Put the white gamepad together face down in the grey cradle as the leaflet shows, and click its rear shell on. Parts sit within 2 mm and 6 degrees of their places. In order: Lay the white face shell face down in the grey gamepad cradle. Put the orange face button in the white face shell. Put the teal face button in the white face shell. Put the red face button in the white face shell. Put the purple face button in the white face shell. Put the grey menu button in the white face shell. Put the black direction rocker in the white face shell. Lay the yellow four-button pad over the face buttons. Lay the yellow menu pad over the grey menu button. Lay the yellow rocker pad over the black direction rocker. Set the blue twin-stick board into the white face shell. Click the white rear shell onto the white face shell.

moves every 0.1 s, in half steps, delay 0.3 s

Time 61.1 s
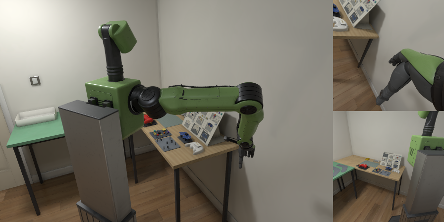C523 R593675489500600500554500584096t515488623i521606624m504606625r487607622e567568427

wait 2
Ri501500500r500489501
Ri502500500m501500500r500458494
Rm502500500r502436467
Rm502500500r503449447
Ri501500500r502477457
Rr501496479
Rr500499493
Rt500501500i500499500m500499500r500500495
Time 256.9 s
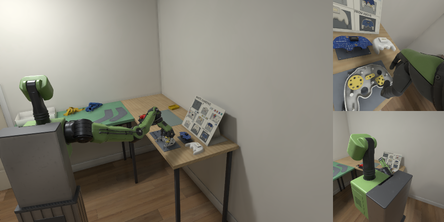C523 R494709615499600503587503450023t517521607i517573609m507543575r490540566e443669558

Rt499483502i505512501m502547519
Rt497492499i504505499m501529503
Ri502501500
hold
Rt500499500
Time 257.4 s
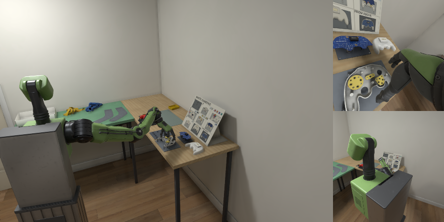C523 R494709615499600503587503450096t517489623i522605624m506599626r490540566e443669558

hold
R496500501t500511501i500494501m500494500
R491500505500496500500i500488501m500488500
R483498511500492500500t500513501i500487501m500488500
R476498515500486500500t500511500i500489500m500488500
R469498520500480500500t500511500i500489500m500488500
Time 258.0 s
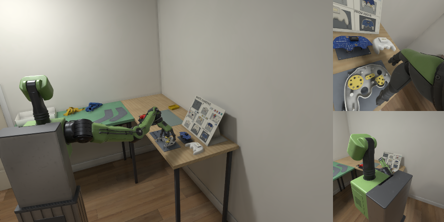C523 R493709615499600503587503450096t515490623i524604625m506605625r490540566e443669558

R462496525500476500500t500514500i500489500m500488500
R459496528500472500500t500514500i500489500m500488500
R456496531500468500500t500511500i500489500m500488500
R454496532500466500500t500509500i500488500m500488500
R454496532500466500500t500500499i500498500m500499500r500500499
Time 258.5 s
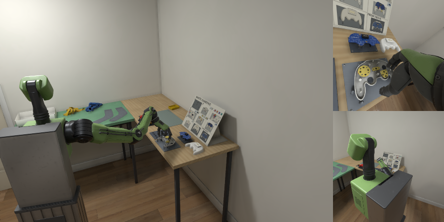C523 R486708620498600503593503464060t515510624i524584626m506585625r490540566e441672557

R454496532500466500500t500498500i500498500m500499500r499500500
R454496532500466500500t500503500i500498500m500497500r500500501
R454496532500466500500t500503501r500500501
R452496533499464498500t500505500
R452496533499464498500i500497499r500500499
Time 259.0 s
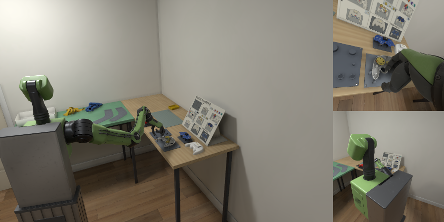C523 R474707628498600502600502495039t515520624i524573626m506574625r490540566e438677557

R451496533500466500500i500499500
R449494536500466500500
R448494537500466500500i500501500
R448496537500466500500
R444496538502466499500
